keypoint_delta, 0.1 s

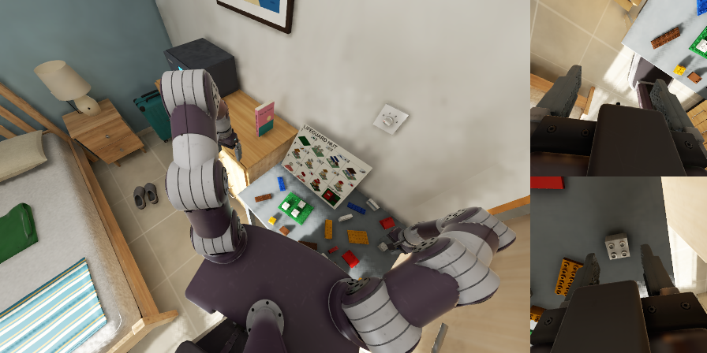R 582 882 169, -1 100 -1, 53 0 -85, 57. L -161 611 505, 0 100 0, 90 0 -43, 94. Base. Camera 936, 0 85 53, 100 0 0

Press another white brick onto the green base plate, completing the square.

R500503500500500501500500501 L500500500500500500500500500 B500500500
